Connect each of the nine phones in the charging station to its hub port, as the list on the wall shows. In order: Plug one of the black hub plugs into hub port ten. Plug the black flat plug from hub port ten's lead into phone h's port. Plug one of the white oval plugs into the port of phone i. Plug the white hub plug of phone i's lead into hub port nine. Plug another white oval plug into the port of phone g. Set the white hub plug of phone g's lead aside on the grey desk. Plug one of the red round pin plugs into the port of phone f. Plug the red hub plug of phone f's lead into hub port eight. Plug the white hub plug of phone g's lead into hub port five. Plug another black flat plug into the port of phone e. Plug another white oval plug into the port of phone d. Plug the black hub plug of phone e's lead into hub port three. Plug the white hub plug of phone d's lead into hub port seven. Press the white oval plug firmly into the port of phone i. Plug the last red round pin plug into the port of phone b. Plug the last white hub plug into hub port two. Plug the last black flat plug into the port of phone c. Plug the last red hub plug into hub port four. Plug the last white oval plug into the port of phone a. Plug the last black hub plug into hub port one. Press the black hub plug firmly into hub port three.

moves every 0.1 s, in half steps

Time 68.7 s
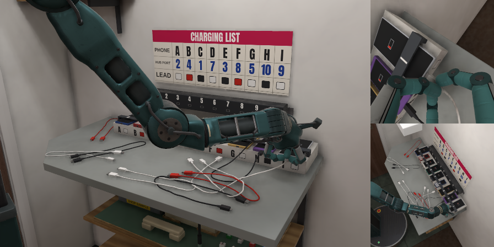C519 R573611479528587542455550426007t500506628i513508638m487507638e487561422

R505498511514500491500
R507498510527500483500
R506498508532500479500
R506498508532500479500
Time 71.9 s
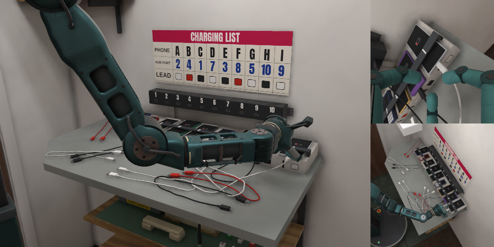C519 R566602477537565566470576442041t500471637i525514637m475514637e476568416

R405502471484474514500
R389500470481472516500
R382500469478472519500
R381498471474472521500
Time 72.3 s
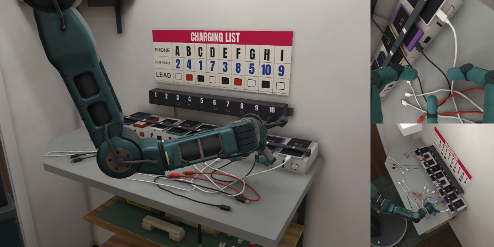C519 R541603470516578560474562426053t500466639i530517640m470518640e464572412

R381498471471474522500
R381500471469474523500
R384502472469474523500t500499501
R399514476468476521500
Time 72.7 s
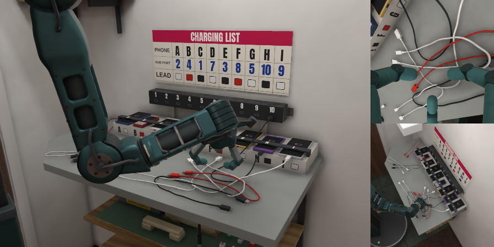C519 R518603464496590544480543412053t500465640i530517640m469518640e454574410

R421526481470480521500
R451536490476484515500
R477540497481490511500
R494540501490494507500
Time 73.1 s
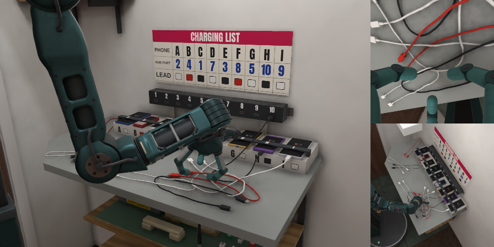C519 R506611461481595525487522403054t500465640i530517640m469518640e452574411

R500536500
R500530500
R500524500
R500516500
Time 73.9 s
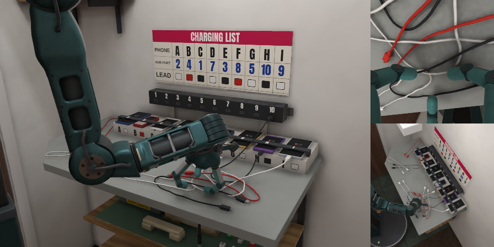C519 R503619457480595525487522403054t500465640i530517640m469518640e449574410

R476498467
R484498481
hold
hold
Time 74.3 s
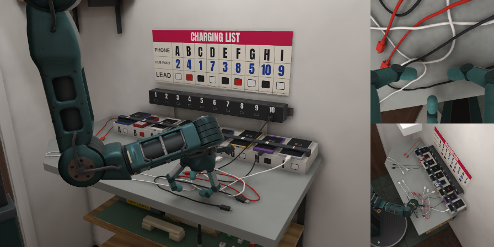C519 R500618453481595525487522403054t500465640i530517640m469518640e445575409

hold
hold
hold
R499496498492496497500t500497505i505503507m496503507
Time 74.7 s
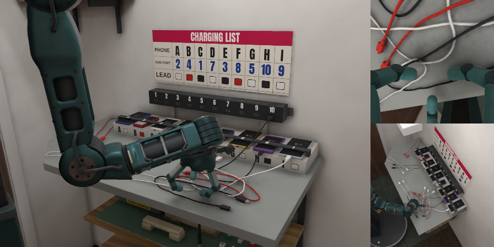C519 R500618453480595524488522403054t500465641i530517640m469518640e445575409

R501490502484494494500t500490512i509505512m491505512
R506482517488494492500
R511474533495496494500
R512466536512502497500
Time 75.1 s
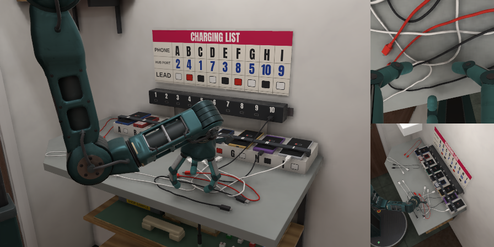C519 R502615456484597516492515401074t500455652i539523652m460523652e448574410

R511464533526508499500i500500501m500500501
R507478519524508500500
R503498505515506500500
R500520500
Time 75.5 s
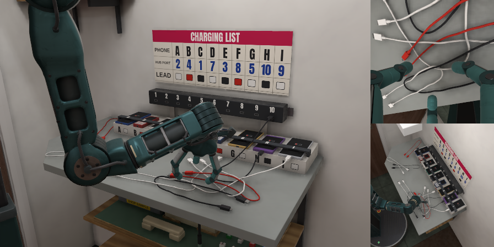C519 R503611461486594532487530405074t500455653i539523653m460523653e447575410

R500532500503500501500
R501530502
R500524500
R499518498
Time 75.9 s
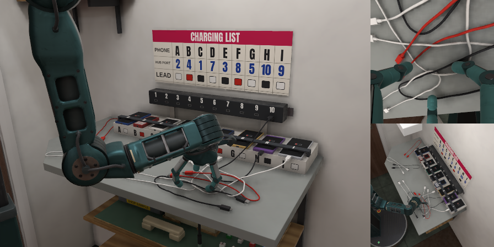C519 R503617462486594532488531406074t500455653i539523653m460523653e446575409

R498512496
R487508486
R477506473
R471504465i502501501
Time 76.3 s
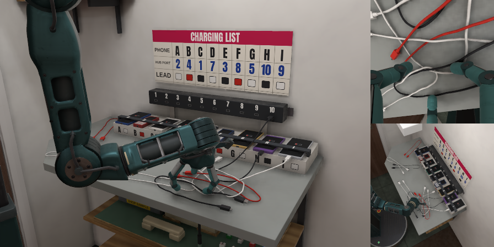C519 R501617458487594532488531406072t500455652i537521652m460523653e443575408

R471504467i503502501
R479504479i504502501
R489504490
hold
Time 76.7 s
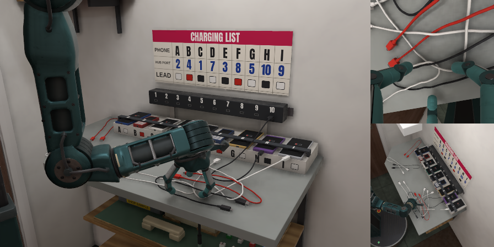C519 R498617455487594533488531406074t500455652i539522652m460523653e439575408

hold
R495504498i503502501
hold
R498502501
R500498504
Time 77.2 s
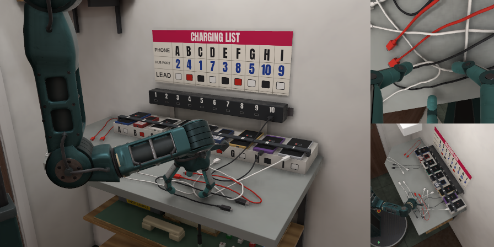C519 R498617455487594532488531406074t500455652i539523652m460523653e439575408

R503492507
R504486509
R506474508
R505462506i498499500
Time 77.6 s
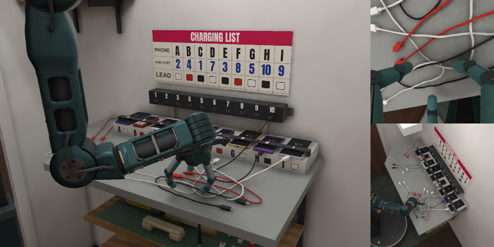C519 R499613456486594532487530406076t500455652i541524653m460523653e441575408

R505454506i498499499
R503454507
R503472505
R501490502500500500500
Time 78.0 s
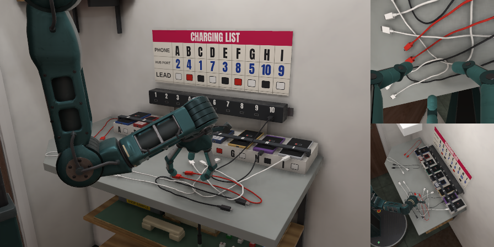C519 R500605458486594532488531406074t500455652i539523652m460523653e444575409

hold
hold
R506502508499490494500t500503498i498499499m502499498
R511504519498480486500t500508491i493496491m507496490
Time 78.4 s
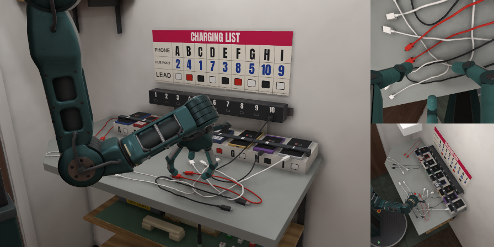C519 R501605459488594531493530405071t500456651i538522652m462522652e445575409

R517506532497468475500t500511487i489493485m510494486
R522508538496458469500t500511487i490494487m510494487
R525508544495452465500t500510492i491495492m510494492
R524508546494450463500i491495497m509495497
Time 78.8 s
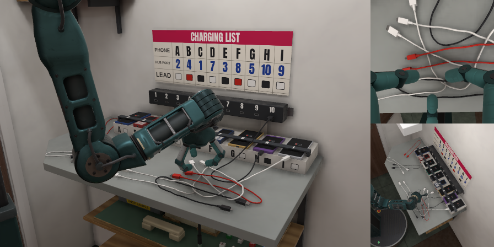C519 R506607467501597526530524408042t500470637i526515637m475515637e451574411

R524510548494450463500i492495499m508495499
R526508547496450462500t500502499i495497499
R526508547496450462500t500505500i495497500m505497500
R526508547495450465500t500507500i497498500
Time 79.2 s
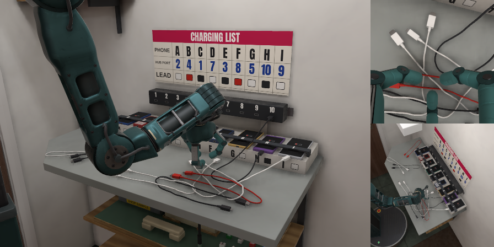C519 R512609478519595526567507426028t500475637i518511637m482511637e457573417

R524508548495448465500t500505500
R524508546495450465500t500504500
R521508541496456467500t500501499i497498498m503498498
R519506535496462473500t500501500i499500500m500500499
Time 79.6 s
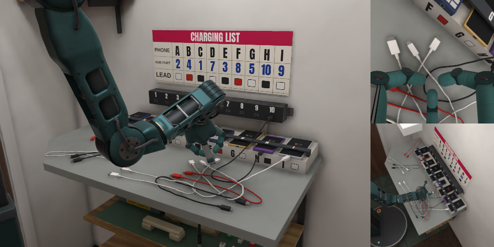C519 R517611487532589531587484454021t500480636i516509636m484509636e462571422

R514504526497472479500t500501500
R510504517498480486500i501501501m499501501
R506504508498488492500
R502502504499496498500
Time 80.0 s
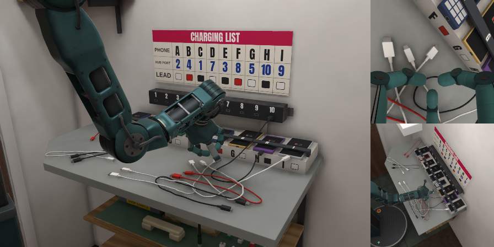C519 R519612491536587534591475466022t500481637i516509636m483510637e464570425

R500500500
hold
R501498502t500498500i502501500m498501500
R504496514500502500500
R509494529500504500500i502501500
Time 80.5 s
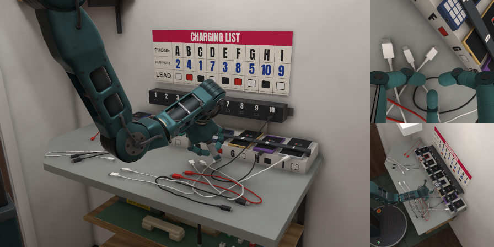C519 R520611492536587534591476466024t500479637i518510637m482510637e465570426

R513498542500512500500
R516506550500518500500
R514520544502520499500
R508532532502518499500
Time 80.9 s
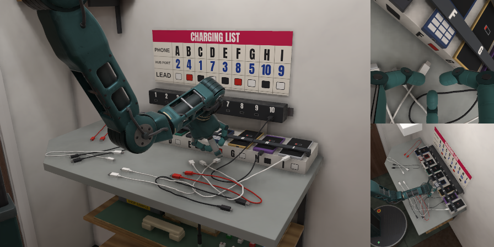C519 R523613501540587529586476455026t500479637i518511637m481511637e468567432

R503536516501510497500
R501534506
R500530500500500500500
R502522499501498502500
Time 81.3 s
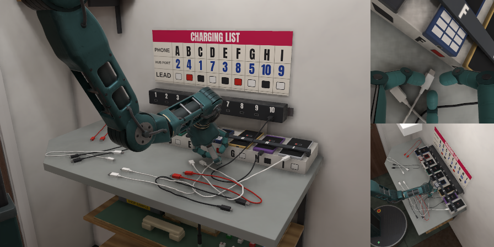C519 R523620504542587527584475452026t500479637i519511637m481511637e467567433

R502510499500484500500
R500504500500470500500
R500500500500464500500
R502500499500466500500
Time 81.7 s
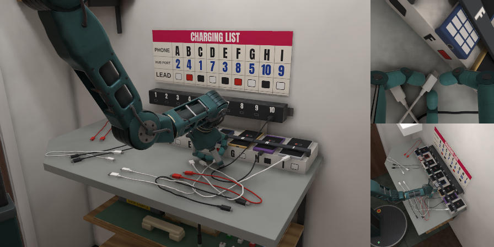C519 R523622504536587535591475468026t500479637i519511637m481511637e470566433

R500504500
R500506500500500500500t500504500i497498500m503498500
Rt500506500i495497500m505497500
hold
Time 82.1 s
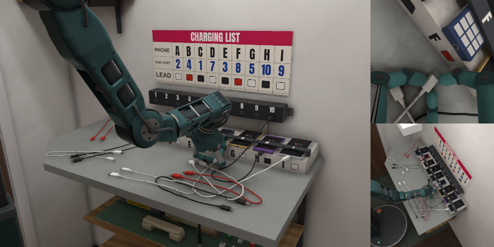C519 R523623504534587537593475474021t500482637i516510637m484510637e471566434

Rt500504500i495497500m505497500
Rt500499499i495497500m500500499
Ri495497500
Ri495497500
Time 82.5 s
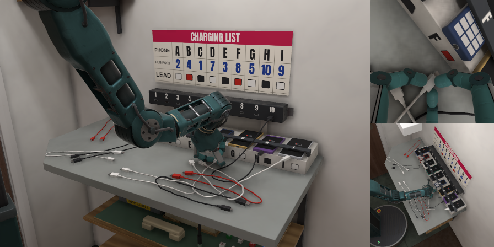C519 R523623504534587537593475473016t500482637i511506637m484509637e471566434

Ri495497500
Ri495497500
Rt500502499i498499498m502499499
Ri499499498
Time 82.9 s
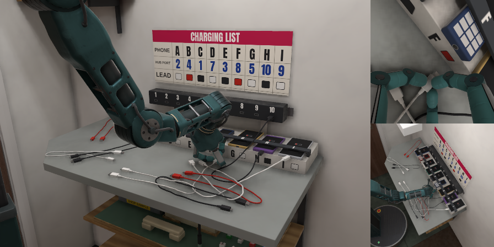C519 R523622504534587537593475473012t500482636i506504637m484509636e471566434

Rm503498499
hold
hold
Rm502499499
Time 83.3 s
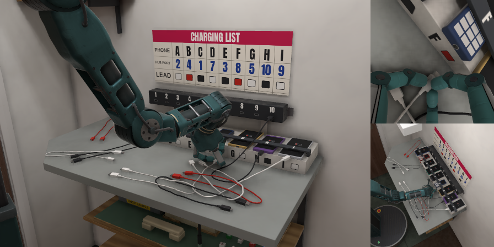C519 R523622504534587537593475473011t500482636i506503635m485509637e471566434

R500502500
R497506499
hold
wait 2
Rt500503499i499499499m503498498
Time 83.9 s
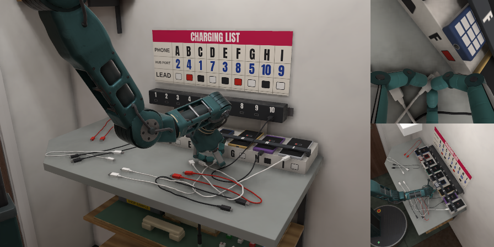C519 R523623504534586537593475473011t500482636i506503635m485509636e471566434

Rt500505498i496498497m506496496
Rt500508496i492496494m510494493
Rt500510494i491495492m513493491
Ri493496495
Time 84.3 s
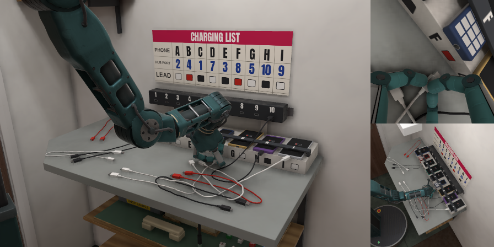C519 R523623504534586537593475473007t500483636i501501632m485509636e471566434

Rt500511494
Ri499499500
hold
Ri499500501m514492491
